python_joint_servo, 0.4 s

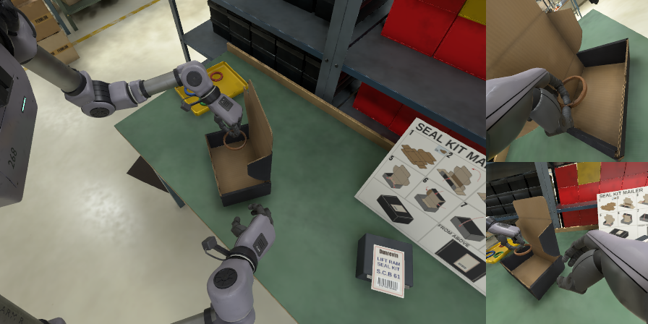R joints -3 23 95 -103 61 165, 432 -149 176, -13 70 -70, 96 28 10, 29, tips 15 25 124, 23 70 125, 5 69 125, -13 69 122, -33 70 109. L joints 4 15 94 -137 70 132, 467 169 105, 3 -2 -100, -69 72 -4, 0, tips 15 -36 108, 21 -51 109, 5 -45 63, -12 -42 56, -28 -40 51. Torso joints 617. Base. Camera 400 -399 841, 9 52 -85, 96 -27 -6
right.servo_j([-0.052, 0.405, 1.652, -1.790, 1.065, 2.879])
right.gripper.move(0.029)
right.move_thumb(0.015, 0.025, 0.124)
right.move_index(0.023, 0.070, 0.125)
right.move_middle(0.005, 0.069, 0.125)
right.move_ring(-0.013, 0.069, 0.122)
right.move_little(-0.033, 0.070, 0.109)
left.servo_j([0.075, 0.262, 1.645, -2.386, 1.230, 2.303])
left.gripper.move(0.000)
left.move_thumb(0.015, -0.036, 0.108)
left.move_index(0.021, -0.051, 0.109)
left.move_middle(0.005, -0.045, 0.063)
left.move_ring(-0.012, -0.042, 0.056)
left.move_little(-0.028, -0.040, 0.051)
torso.move(0.617)
base.move(0.000, 0.000, 0.000)

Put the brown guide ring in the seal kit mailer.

right.servo_j([-0.052, 0.406, 1.652, -1.789, 1.064, 2.879])
right.gripper.move(0.030)
right.move_index(0.022, 0.070, 0.125)
right.move_little(-0.032, 0.070, 0.109)
left.servo_j([0.146, 0.029, 1.540, -2.520, 1.325, 2.078])
left.move_thumb(0.017, -0.042, 0.105)
left.move_index(0.021, -0.044, 0.105)
left.move_middle(0.005, -0.044, 0.063)
left.move_little(-0.027, -0.039, 0.052)
